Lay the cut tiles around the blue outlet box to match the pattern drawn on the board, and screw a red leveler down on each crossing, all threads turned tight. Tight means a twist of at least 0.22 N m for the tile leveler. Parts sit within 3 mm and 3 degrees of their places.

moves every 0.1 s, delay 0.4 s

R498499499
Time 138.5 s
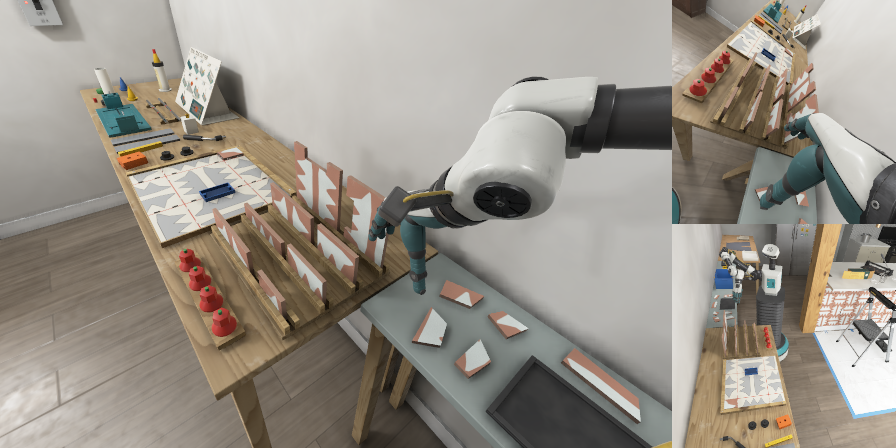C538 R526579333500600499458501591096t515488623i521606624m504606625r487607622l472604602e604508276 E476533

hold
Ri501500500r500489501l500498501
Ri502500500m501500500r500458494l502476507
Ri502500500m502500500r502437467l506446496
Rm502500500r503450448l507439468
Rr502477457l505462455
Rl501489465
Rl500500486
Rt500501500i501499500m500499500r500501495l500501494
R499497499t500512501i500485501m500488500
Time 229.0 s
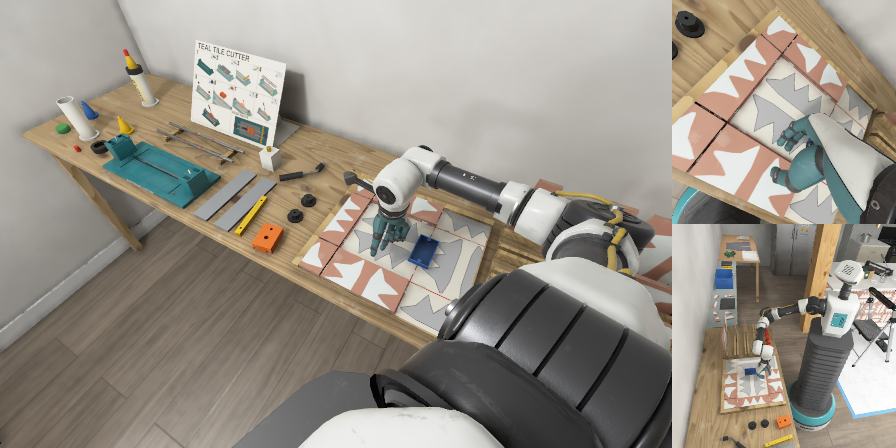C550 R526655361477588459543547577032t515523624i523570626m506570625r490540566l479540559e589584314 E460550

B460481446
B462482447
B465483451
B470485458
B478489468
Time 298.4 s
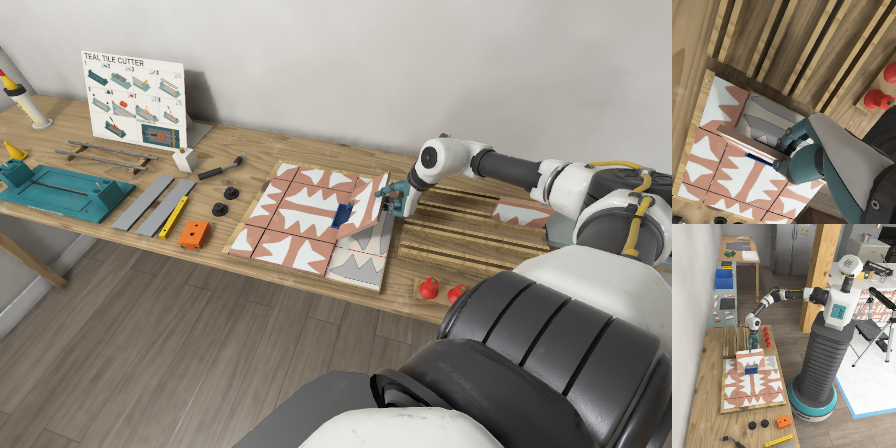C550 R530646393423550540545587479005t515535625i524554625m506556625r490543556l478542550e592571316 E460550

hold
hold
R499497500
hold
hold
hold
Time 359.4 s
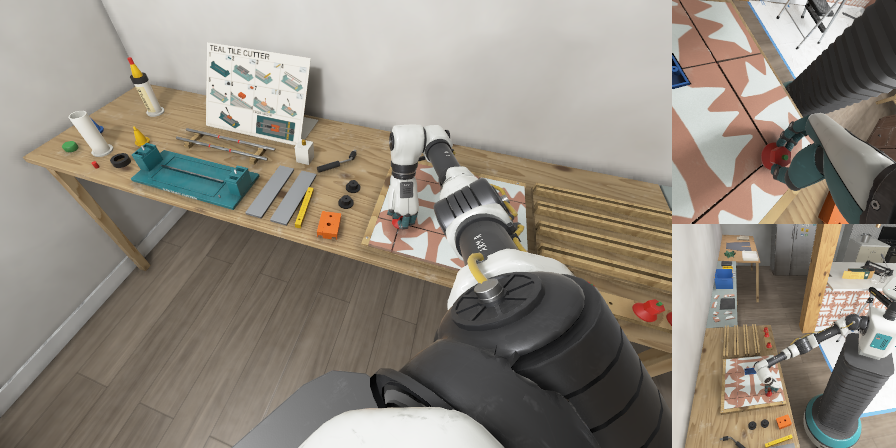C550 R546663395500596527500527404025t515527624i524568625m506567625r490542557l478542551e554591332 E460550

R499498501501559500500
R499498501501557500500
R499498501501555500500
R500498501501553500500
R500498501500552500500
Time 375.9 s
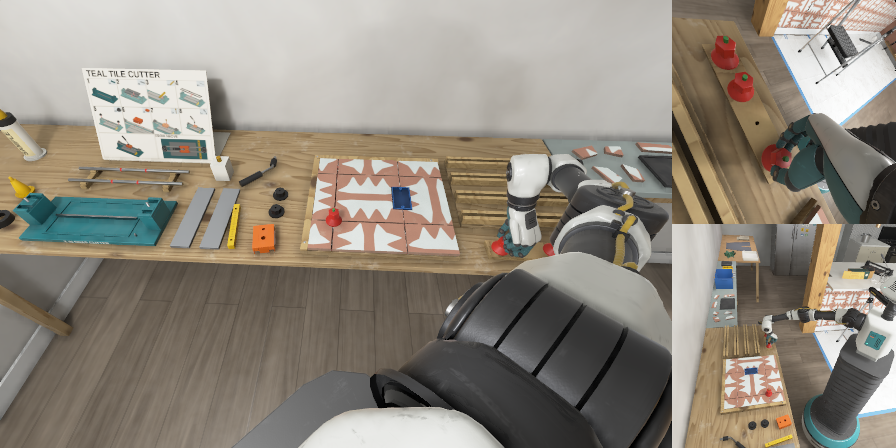C550 R614666376487596524545528415026t515525624i523566625m506566625r490540561l479540555e589579316 E460550

R498497498
R499489498
R499478498i500495499m500495498r499501499l500501499
R495470501500495501500
R487470505501488503500
R475479511501475506500r500501499
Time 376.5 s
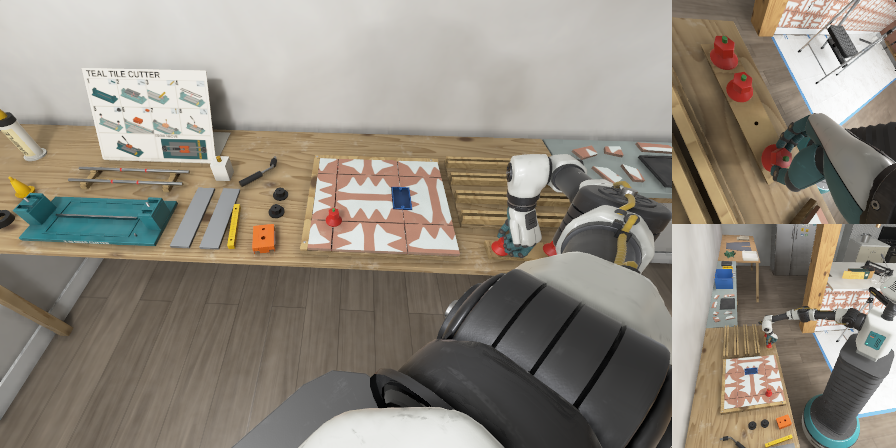C550 R614666375487596524545528415025t515526624i523566625m506566625r490541558l478541552e590579316 E460550

R464491516501463509500
R456497519502455511500
R452496520503450511500
R451494518503448509500
R452492516504449507500
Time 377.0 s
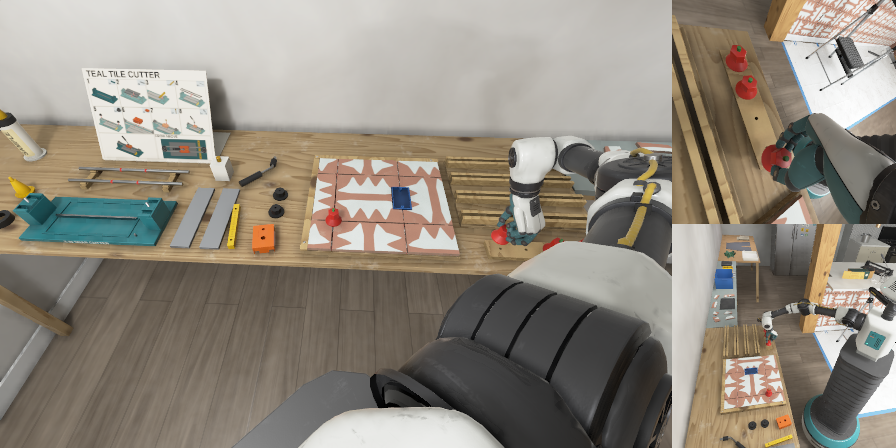C550 R609656378479595522557530424025t515526624i524565625m506566625r490542557l478542551e593565317 E460550

R452490514505448505500
R453488512505448503500
R454486511506448502500
R455486510507448501500
R457484509508448499500
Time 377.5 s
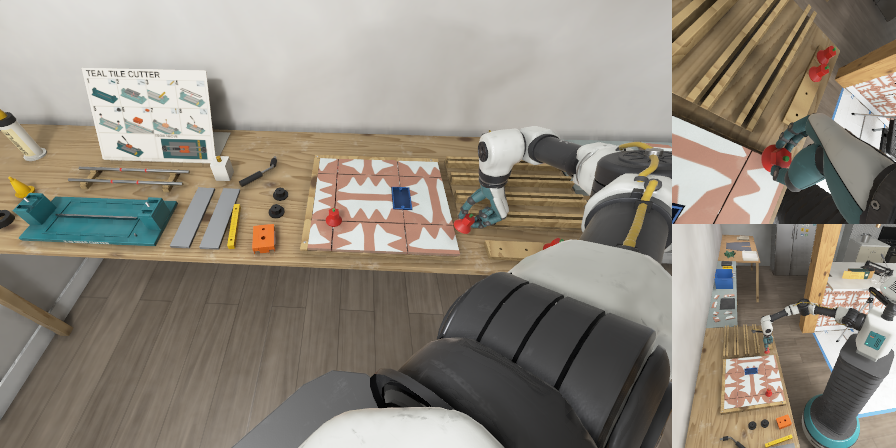C550 R586654386455589496589545491025t515526624i524565625m506566625r490542556l478542551e592565318 E460550

R458483508509449497500t500510498m500494498
R462482507509454496500
R466483507509458495500t500511497i499495498
R474485505508467495500
R481489503507475496500i499495499
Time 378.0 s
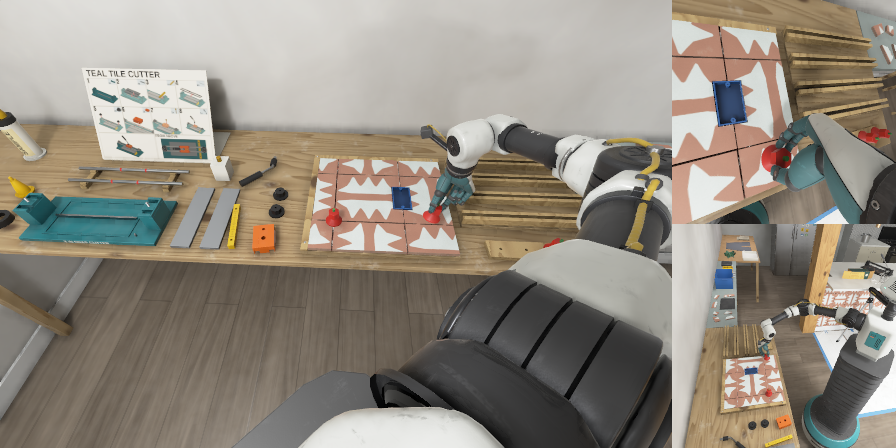C550 R564649391469590469559544568025t515526624i524565625m506566625r490542556l478542551e591565319 E460550

R489492502504485498500
R495496500
hold
hold
hold
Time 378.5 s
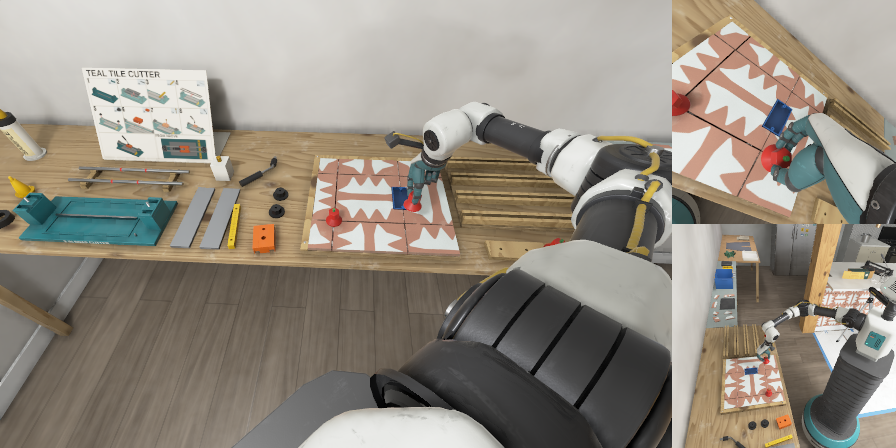C550 R550642394498596471505529596025t515526624i524565625m506566625r490542556l478542551e591565320 E460550

hold
R500499500
hold
R500499499
hold
Rm500493497
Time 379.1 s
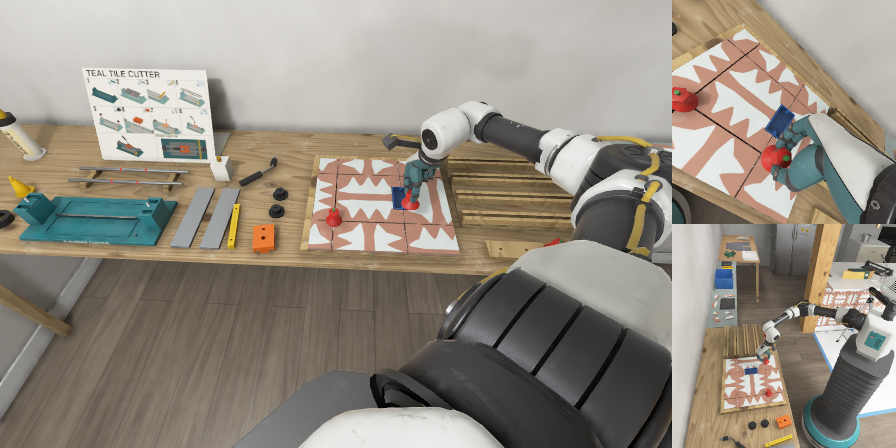C550 R549641395499596472500528596025t515526624i524565625m506566625r490542556l478542551e590566320 E460550

hold
R500501499501499499500
R502510500
R502521501500498500500
R501530501500496500500
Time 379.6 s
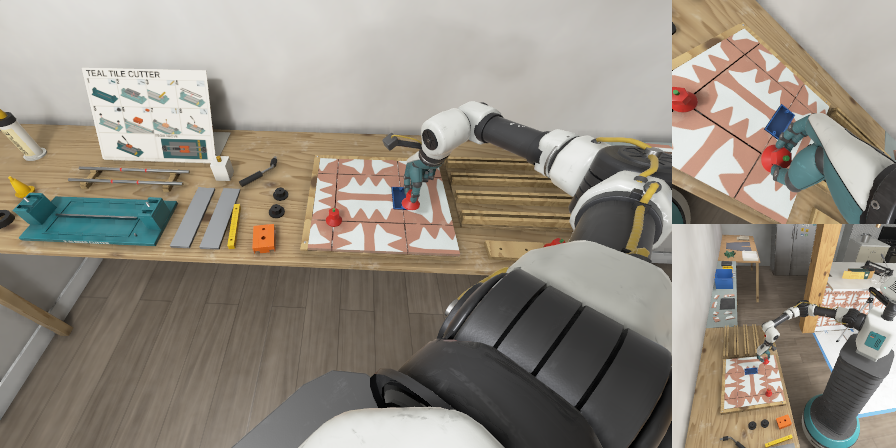C550 R549641395499596472500528596025t515526624i524565625m507566625r490542556l478542551e590566320 E460550

R499533500500495500500
R497529498500496499500
R497521497
R497510498
hold
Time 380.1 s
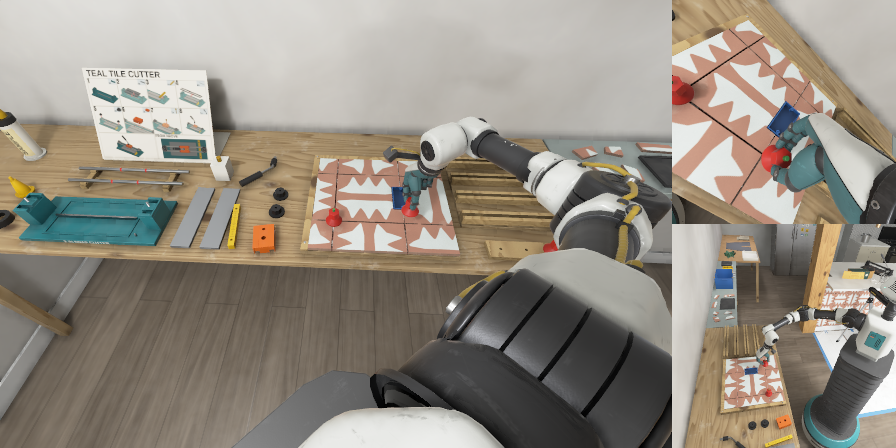C550 R550651396501596472496528596025t515526624i524565625m507565625r490542556l478542551e589575318 E460550

hold
hold
R499501500500499500500
R498505501
R497507502
R497507502500503500500
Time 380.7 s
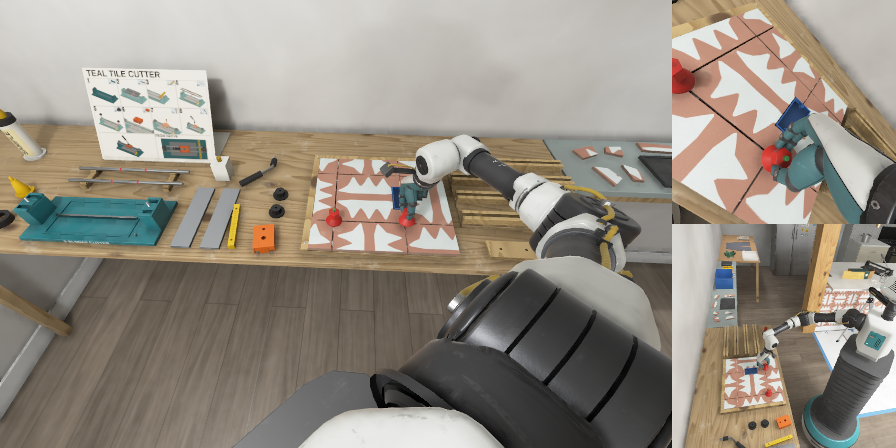C550 R549659395502596472494528596025t515526624i524565625m507565625r490542556l478542551e585584317 E460550

R500504501500518500500
R502502499500535500500t500512498i499494499
R504501498500546500500
R504501497500552500500
R504501496500555500500i499495498
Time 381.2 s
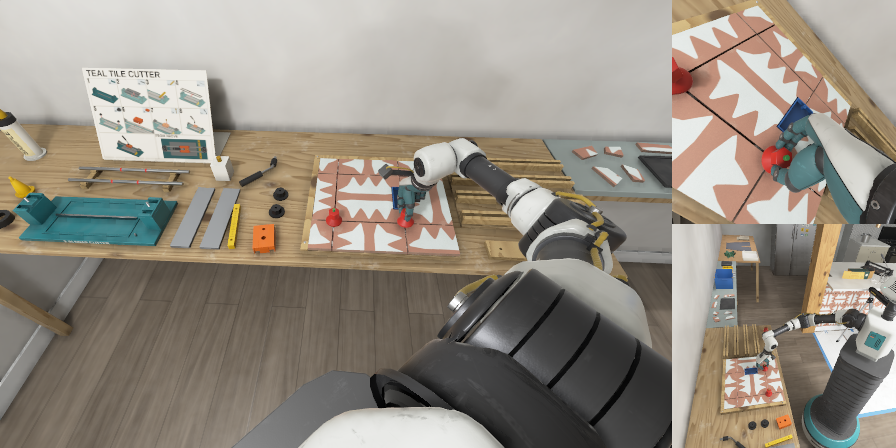C550 R549662397501596472497528596024t515526624i524565625m507565625r490542556l478542551e583588317 E460550

R504501496500559500500
R503501495500560500500
R502501494500561499500
R501500494500562499500
R499501493500562500500
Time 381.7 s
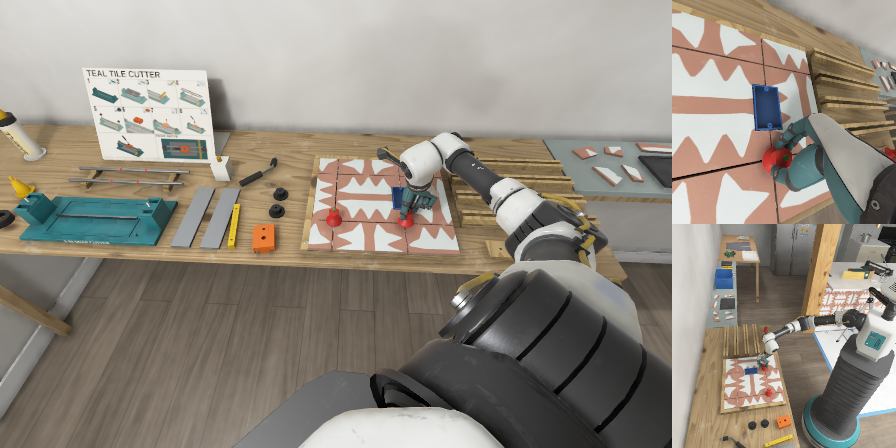C550 R550662397480596481568528567024t515526624i524564625m507564624r490542556l478542551e579590319 E460550

R498500494500561500500
R498498494500561500500t500512497m499493498
R497498494500560500500
R497498495500561500500
R496498496501561500500
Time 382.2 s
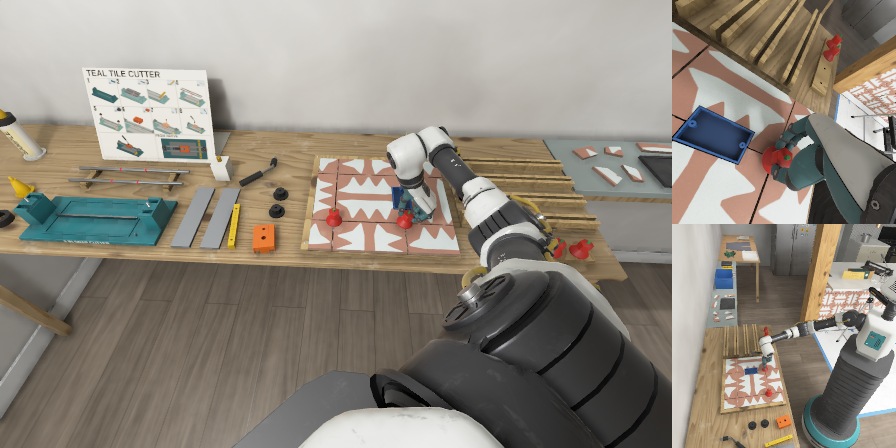C550 R551663395473596508592528474023t515526624i523563625m507565625r490542556l478542551e568595323 E460550

R495499497501561500500
R495499499501560500500
R496499500501561500500
R497499501501561500500
R498499501501561500500
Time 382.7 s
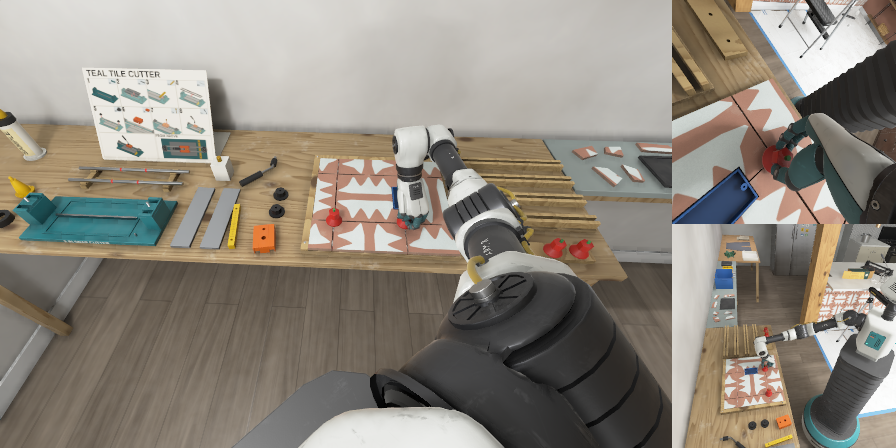C550 R550662394493596527523527407022t515527624i523563625m506565625r490542556l478542551e558593330 E460550

R498499501501560500500
R499498502502560500500
R499497502502558500500
R500497501502557500500
R501497502501555500500
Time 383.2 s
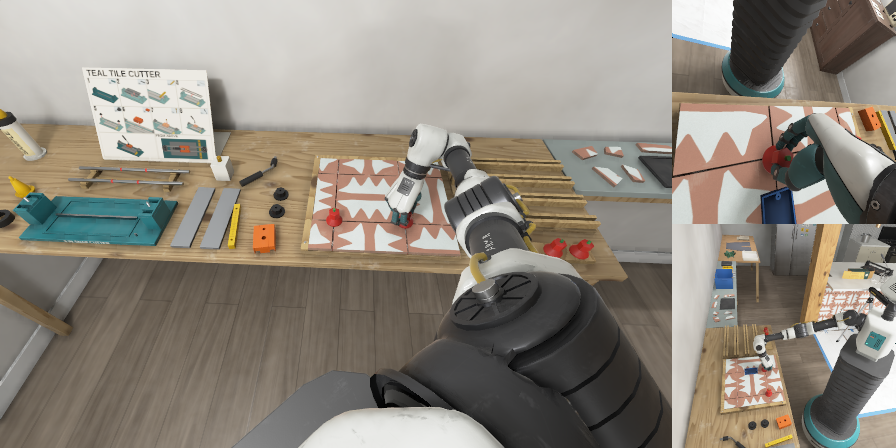C550 R549663394520596518431527433022t515527624i523563624m506565625r490542556l478542551e558590331 E460550

R502498501501553500500t499512497m500492497
R502498501501551500500
R502498500501548499500
R502498501501546500500
R501498500501544500500t499510497i500497499
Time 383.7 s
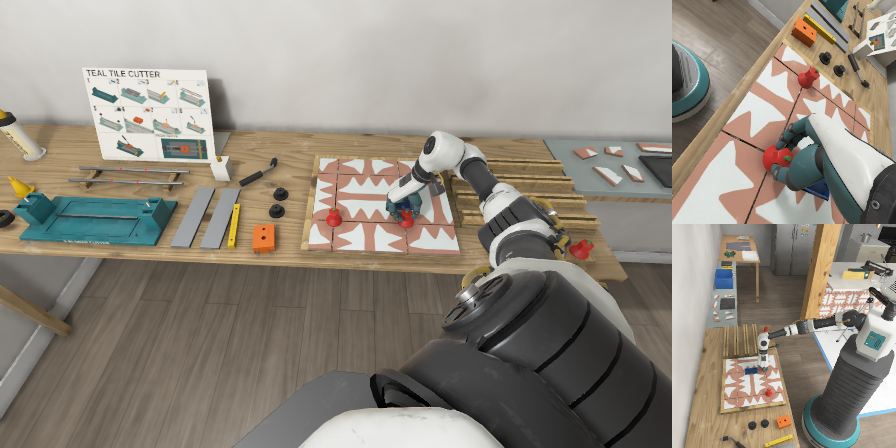C550 R549662395527596493406528521022t515527624i523563624m506565625r490542556l478542551e571593323 E460550

R501498500501532500500t500505499i500499500m500497499
R499498499501515500500t500499500i500501500m500501500
Rt500498500i500503500m500503500
R499498499500499500500t500496500i500505500m500504500
R499498499499487500500t500493500i500508500m500507500r500498502l500499501
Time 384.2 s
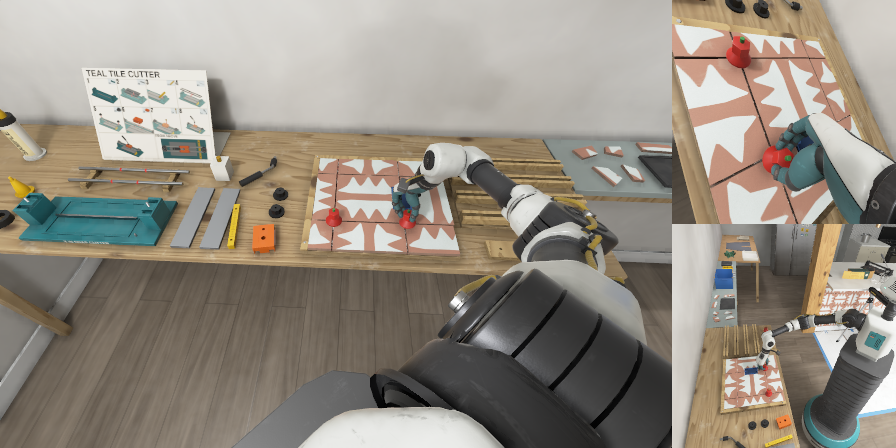C550 R549663395514596476450528582022t515527624i524563624m506565625r490542556l478542551e581589317 E460550

R498498498499472500500t500495500i500507501r500498506l501498505
R497499497500460500500i500505501l500499503
R498499497500455499500l501498505
R498499497500453499500i500501500r500500502l500499504
R498498497500451500500i500501500r500500502
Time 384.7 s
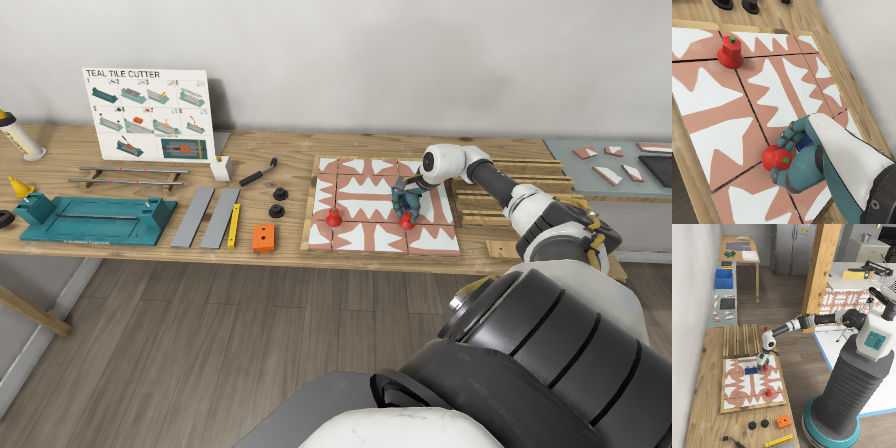C550 R549662395515596477447528580035t514521624i524570625m506572625r490541557l478541552e582589317 E460550

R498498496500449500500r500500502
R499498496500446500500r500500502l501500501
R500498496500443499500r500500502l501500501
R500498496499441499500r500500502
R501497496499439499500
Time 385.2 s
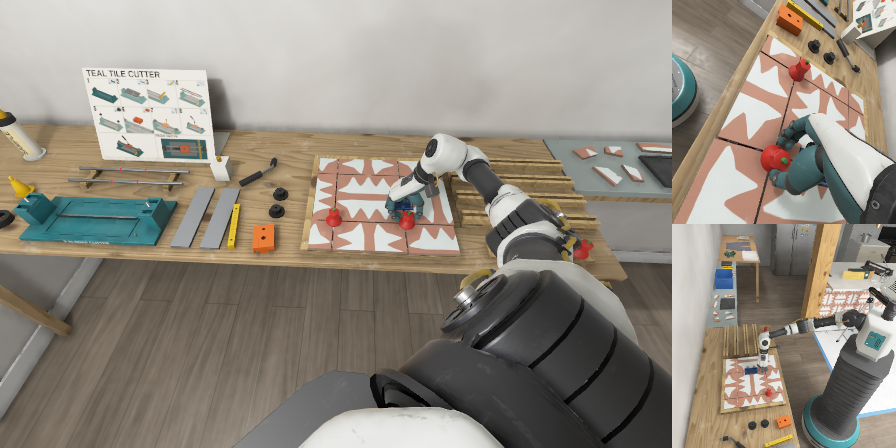C550 R549663395527596495406527518040t514519624i524573625m506574625r490540563l478539558e574593321 E460550

R502497496499438500500
R503497496500437500500
R503498497500437499500
R504498498500437499500
R503498499500438499500
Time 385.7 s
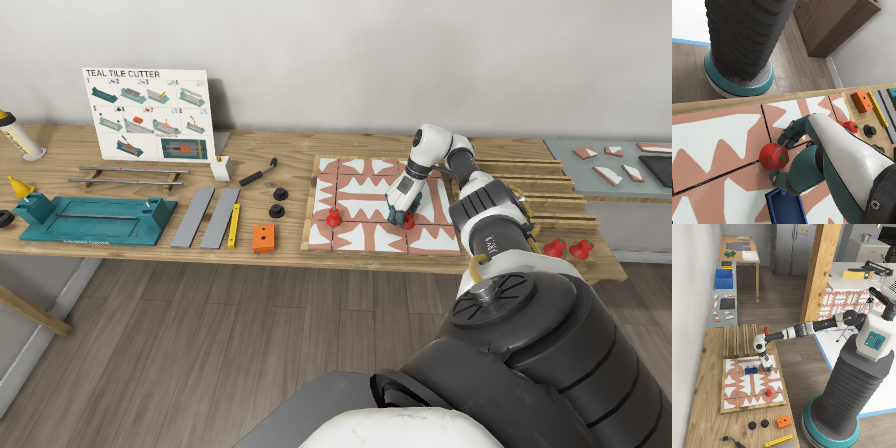C550 R549663395519596520434527430040t514519624i524574626m506574625r490540566l479539559e560591330 E460550

R504497499500438499500
R503498500500437499500
R502498501499436500500
R501498501499437500500
R500498501500438500500
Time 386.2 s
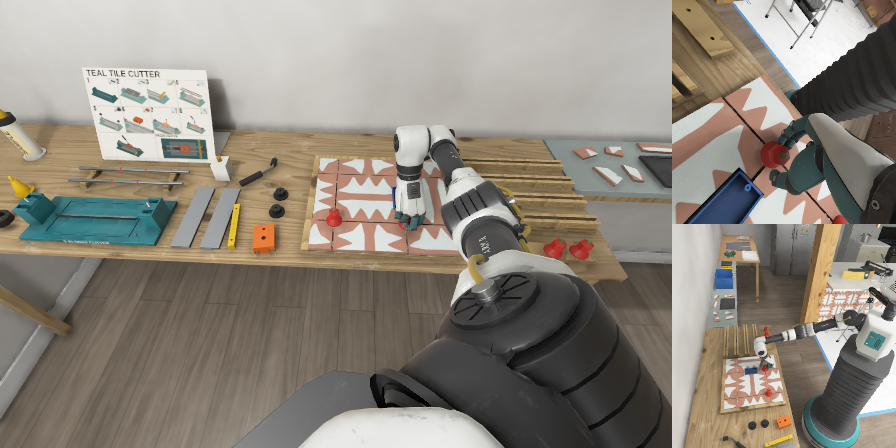C550 R550663395491596526531528409040t514519624i524574626m506574625r490540566l479539559e557592330 E460550

R500498502500438500500
R499498502500438500500
R499498502500437499500
R498498501500437499500
R497498501500440500500t501505500i500495500m500495500
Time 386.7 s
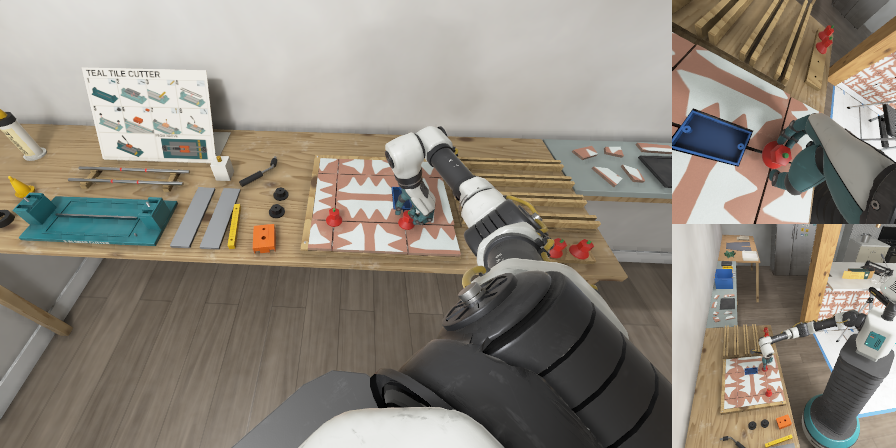C550 R550663395473596504595528485040t514519624i524574626m506574625r490540566l479539559e567596323 E460550

R498498500500459500500
R499498500500481500500t500505500i500494500m501495500
Rt500504500i500494500m501495500
Rt500504500i500494500m500495500
Rt500499500i500499500m500495500
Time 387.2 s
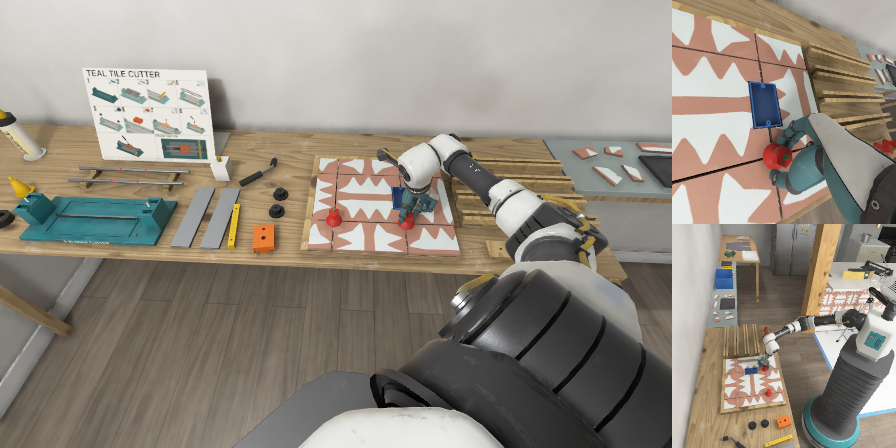C550 R550663395483596478559528576035t515521624i524571626m506572625r490540566l479539559e580591318 E460550

R499499498t500504499i499497499m500499499
Rt501510498i499495498m500497498r500500497l500500498
R499499498500511500500t501515497i499493498m499495498
R500499497500533500500t501514497i499492498m499494498r500500497l501500497
R501499497500552500500t502514497i499492498m500493498r500500497
R501499496500562500500r500500497l501501498
